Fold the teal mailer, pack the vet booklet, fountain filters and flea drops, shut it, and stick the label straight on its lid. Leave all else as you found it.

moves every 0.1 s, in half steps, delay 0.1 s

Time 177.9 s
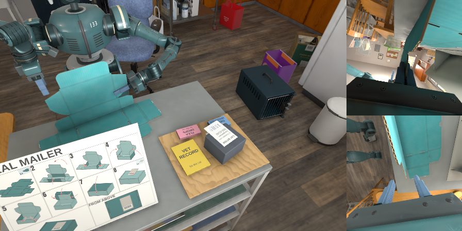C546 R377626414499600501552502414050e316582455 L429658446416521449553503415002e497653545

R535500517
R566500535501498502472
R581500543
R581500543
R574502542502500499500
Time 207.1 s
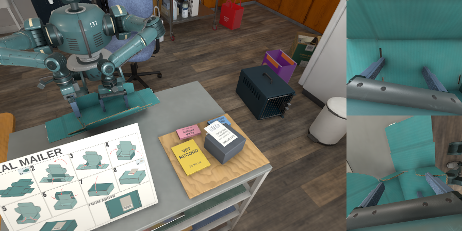C546 R393664422510598482452520586110e314607443 L427685446506598482404501473099e475610507

R497518504515500508500
R494514512506500504487
R494516514
R494518514501500502475
R494522514505500502500
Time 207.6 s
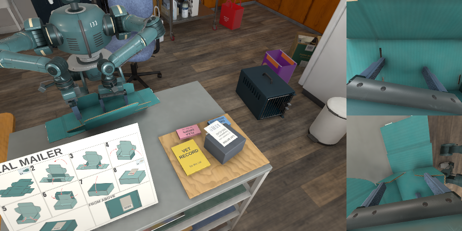C546 R392665424506599490452512587094e314607442 L427685446506598482404501473099e475610507

R493524512509500505480
R493526512512500507500
R493528512518500509483
R491530513524500513500
R494530510525500515486
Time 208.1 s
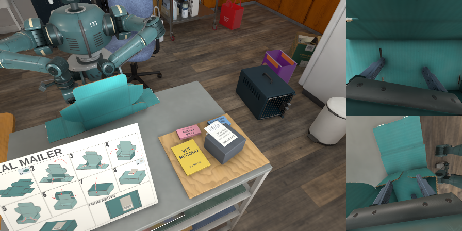C546 R389667428500600500452500588054e316609442 L427685446506598481404501473099e475610507

R496530506519500511500
R497524504511498504500
R503524505510498497500
R506524508511500495500
R512522510514500491500
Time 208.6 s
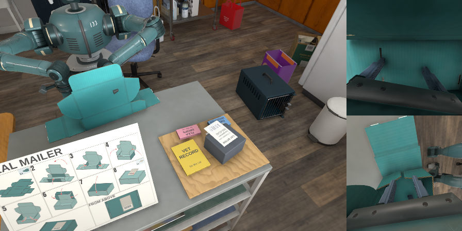C546 R389668429500600507452494587044e316610441 L427685446506598482404501473099e475610507

R515522513514498491500e495512498
R512524512511496495500
hold
R503522505507498501500
R503522505
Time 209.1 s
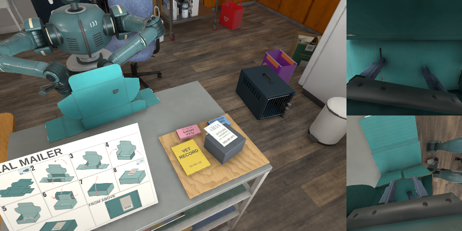C546 R391668429506599510451494587043e315611441 L427685446506598482404501473099e475610507

L501524506504500503460
L500498504503500501460
L507472505502496504460
L536456518503478516460
L569462538508460530460
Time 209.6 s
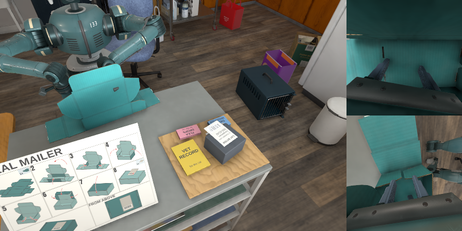C546 R391668429506599511451493587043e315611441 L430679449503599483406497466068e479609511

L591474551510448539460
L595482554514442547460
L585490539512440552460e563536603
L575498517507440556460e546538591
L567504505506440559500
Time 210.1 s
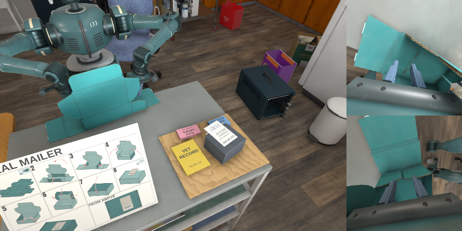C546 R391668429506599511451493587043e315611441 L455674460461590482453464420019e499617539

L565506497506440559500
L561508484509440556500
L555510467516440552500
L545516442527442551500
L531522427534448548500
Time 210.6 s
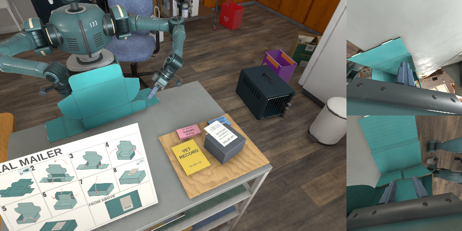C546 R391668430506599511451493587043e315611441 L470677451435567465523474406000e502628546

L494524432526464532500e483512442
L458524449514480511500
L446516480498484483500
L450506511488482461500
L459500526485484456500
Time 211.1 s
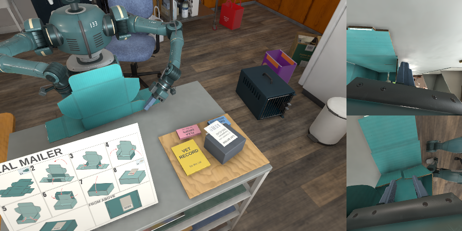C546 R391668430505599511452493587043e315611441 L460681446450573454542473413000e500625541

L459498526486488458500
L457498525489488459500
L453500523497488457500e476424474
L454502520505490455500e474454455
L454502511507488459500e470478439
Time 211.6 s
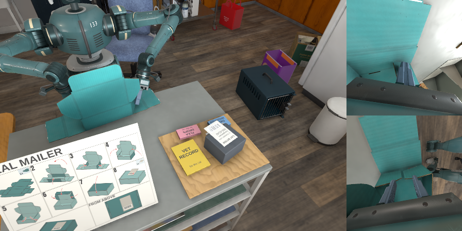C546 R391668430506599511451493587043e315611441 L450681452484583447536454419000e497607539

L450500493504488462500
L447500477502490468500
L449500463500492478500
L457502457497496486500
L472504456496498491500
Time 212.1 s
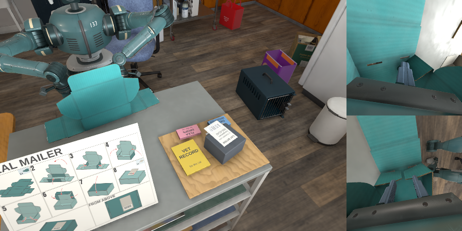C546 R392668430506599511451493587044e315611441 L437680446512584447529446421000e483603518

L484502457494500496500
L493500463495500498500
L496496487505502502500
L487486528520506510500
L479468561532516516500
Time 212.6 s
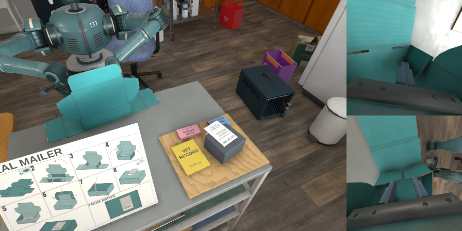C546 R392668430506599511451493587044e315611441 L433678444508588453528453416000e480602515

L478446578538530519500
L487430579534542524500
L507426583524550531500
L522440592510550535500
L522472605498540532500
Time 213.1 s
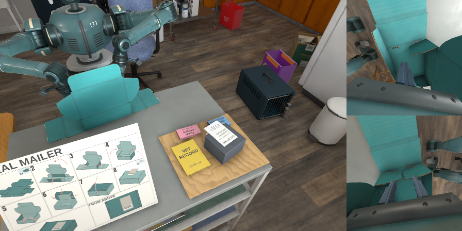C546 R392668430506599511451493587044e315611441 L433662465474593476502475403000e494603536

L517506609490530525500e552554630
L518534591489520519500
L520556564491514518500
L523576533494508514500
L525578506496502511500
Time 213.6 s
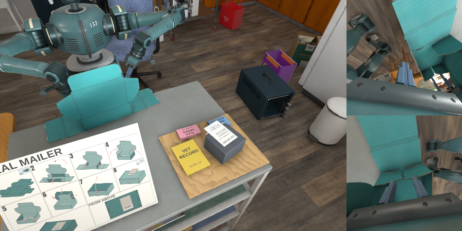C546 R392668430506599511451494587044e315611441 L438672486453584473490465407000e503619564

L524556471496500506500
L519530444500500500500
L510512429505500493500e493482421
L495504425507498488500e483468406
L474500428507498483500e475468399
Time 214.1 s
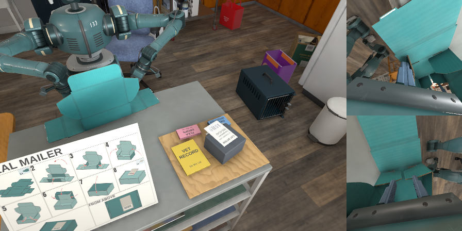C546 R392668430506599511451494587043e315611441 L441680472454585475489467406000e502618550

L460500441509500482500e469472404
L451500455508500485500e464472413
L449500469508500485500
L450500484506500486500
L454502498506500488500
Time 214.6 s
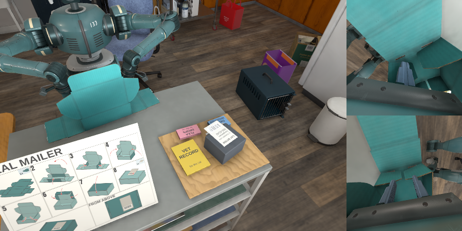C546 R392668430506599511451493587044e315611441 L427680461470594483484477404000e492611527

L463502507505500493500
L469502510505500496500
L473502513505500496500
L482500504503500496500
L506498481501500497500
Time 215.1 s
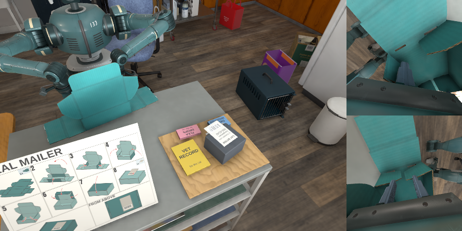C546 R392668430506599511450493587044e315611441 L421680464474596486484481403000e487608521

L528486462501500497500
L535462457504500494500
L531438467507500488500e480464492
L527418491510500484500e478446500
L530418516505506487500
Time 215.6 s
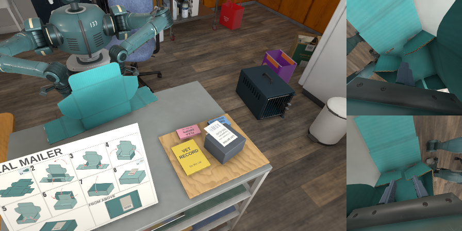C546 R392668430506599511451493587043e315611441 L428666456483598490482487402000e484601520

L550442540488524499500
L572472556477540511500
L584492564468544517500
L583510566467542518500
L581536567469532513500
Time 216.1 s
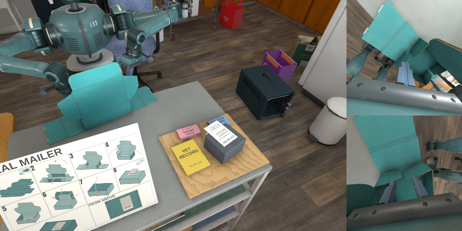C546 R392668430506599511451493587043e315611441 L447659472469592476454464419000e500610550

L576554565469524510500
L574558566469520510500
L577556567469520509500
L576556565470520508500
L564548554475518508500
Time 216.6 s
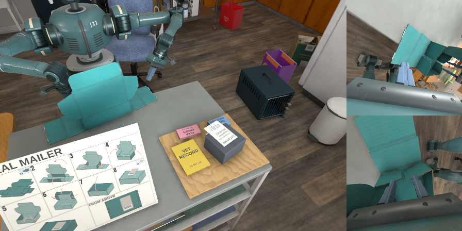C546 R392668430506599511451493587043e315611441 L470675492452576457445436447000e500627588

L534526528
L510508506497502499500
hold
hold
hold
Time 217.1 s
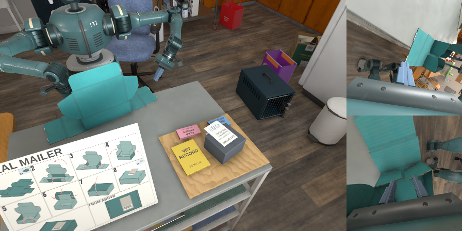C546 R392668430506599511451493587043e315611441 L472677494450574456444433451000e498629593

hold
L500502496
hold
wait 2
R497526504 L497528488499498503500
R497532504 L494554478495496504500
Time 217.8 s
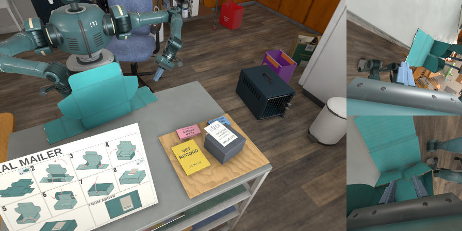C546 R392668430506599511451494587043e315611441 L472677494450574455444433451000e499628592

L492562475495494504500
L489554477495494504500
L479534475495496504500
L471508472497498504500
L465480473
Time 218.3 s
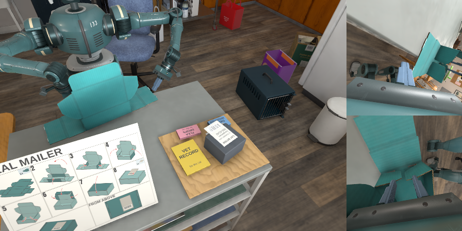C546 R392668430507599510451494587043e315611441 L467690486449570450450428452000e501629585

L465462475
Re505514497 L473458477500502500500e505486482
L491468482502504499500
L507482474498506496500
L519494462496508495500
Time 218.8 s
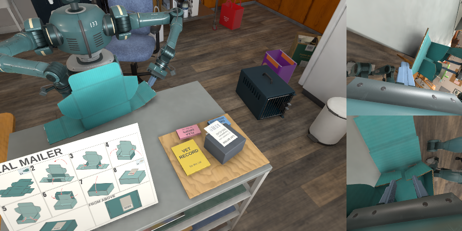C546 R392668430507599510451494587043e315611441 L463681481449570451447429453000e502627580

L521494456495510494500
L518488456496512491540
L501466462502516481540
L484444468508516471540
L468438471515510462540
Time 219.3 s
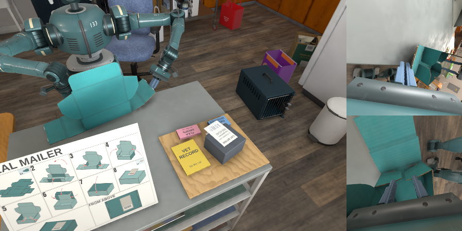C546 R392668430506599510451494587043e315611441 L465675472451576456434435461012e504622567

L461442470520502455540e488428415
L453454467518496456500e478420408
L445470464513496463500
L442482463511496472500
L441486462508496480500
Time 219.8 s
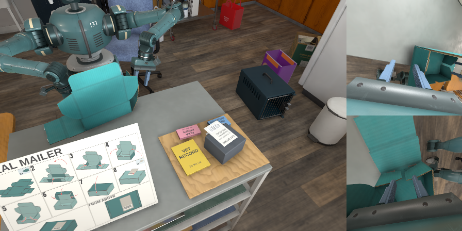C546 R392668430507599510451494587043e315611441 L454661464483594469416470454056e497604544

L442496463503498488500
L447504464497500495500
L454516469493502503500e481494465
L460526473487504511500
L464532480481508520500
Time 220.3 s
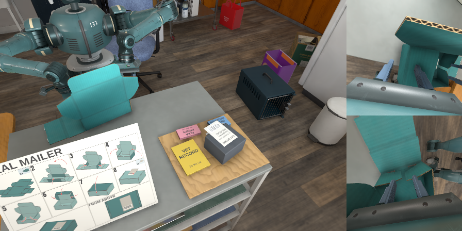C546 R392668430507599510451494587044e315611441 L439663455489594466415474454056e491600531

L472534487479508521496
L483530493485502501500
L492528497493496477491
L498528496497490461500
L503532496498488459491
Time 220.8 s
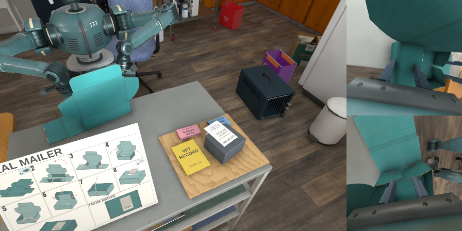C546 R392668430507599510451495587044e315611441 L435669453497589454413475457045e489600528

L506534495496486460500
L505534493494486465489
L509530496492488470500
L506530495490492478490
L507528497489496487493
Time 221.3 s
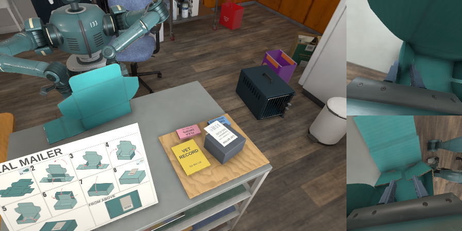C546 R392668430507599510451495587044e315611441 L438674453530581450415499447025e477596515

L503526496490502494494e492506488
L505524497495502498500
L509516500498500501490
L506514499501500502491
L505514497503502501492
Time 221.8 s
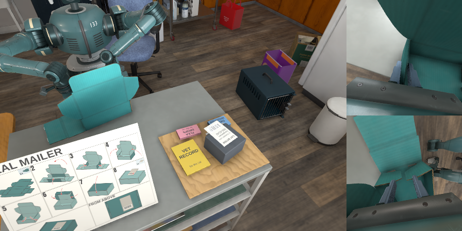C546 R392668430507599510451495587044e315611441 L439677453535576445416500446015e476597514

L505512497503502501492
L503512496503500501493
L503512496503500501493
L503510496503500501494
L503506496503500501494
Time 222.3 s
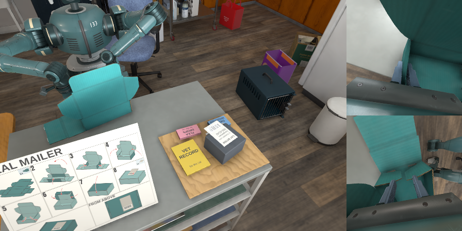C546 R392668430507599510451495587044e315611441 L439677454535576445416500446011e477597514

L502500495
L502496495
L502492495
hold
hold
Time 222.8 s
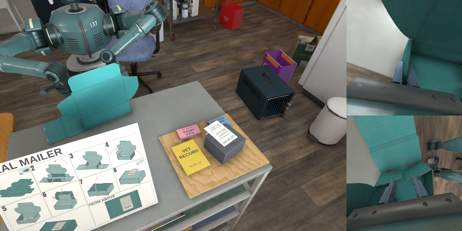C546 R392668430507599510451495587044e315611441 L439676454535576446416501446009e477596515

hold
hold
hold
L500500496
L500500496499502503500
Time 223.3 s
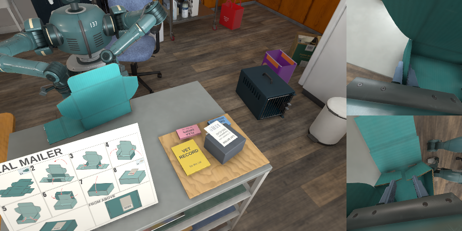C546 R392668430507599510451495587044e315611441 L440676453536576446416501446009e477596514

L500500496499502503495
L498500496499502503507
L501510497
L502522499
L502530499
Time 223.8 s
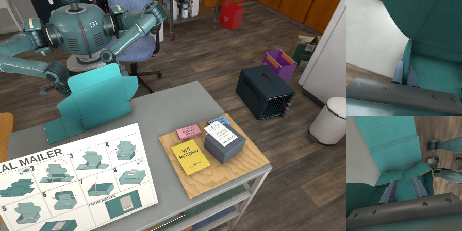C546 R392668430507599510451495587043e315611441 L440677453534576445415500447009e477597515

L502536499
L502544499503502501505
L500546500
L500546500
hold
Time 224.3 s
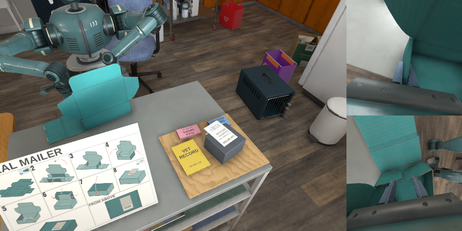C546 R392668430507599510451495587043e315611441 L440679453535576445416500446009e477599513

hold
L502540499501502502500
hold
hold
L502518499500502500490
L504500500
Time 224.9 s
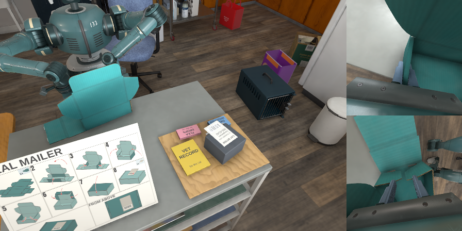C546 R392668430507599510451495587044e315611441 L440679454535577446416500446009e477599514

L504494500
L504492500
hold
hold
hold
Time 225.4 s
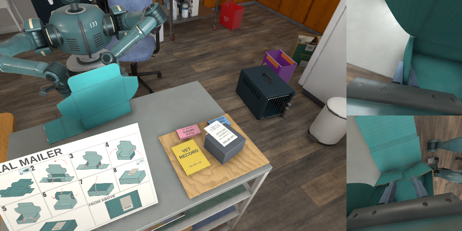C546 R392668430507599510451494587044e315611441 L440679453536577447416502446008e477598514

L504500500496502502507
L505504502497502504500
L505514502
L505524502
L505530502
L505538502
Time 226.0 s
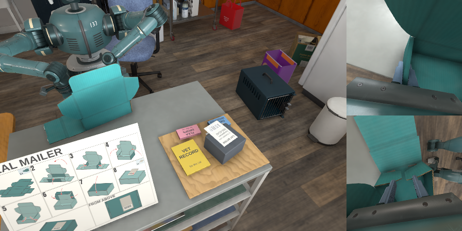C546 R392668430507599510451495587044e315611441 L440679454534577446415500447009e478599514

hold
L505538502
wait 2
L506540504
L508542503
L509544505
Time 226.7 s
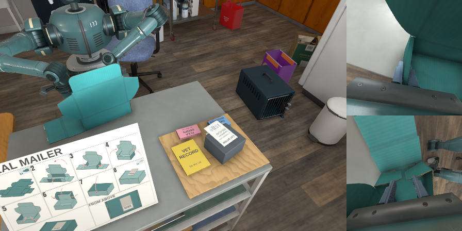C546 R392668430508599510451495587044e315611441 L440680454534577446416500446009e478599514

L509546505
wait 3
L511548504
L511550504
L512552506e498522487
L513554505
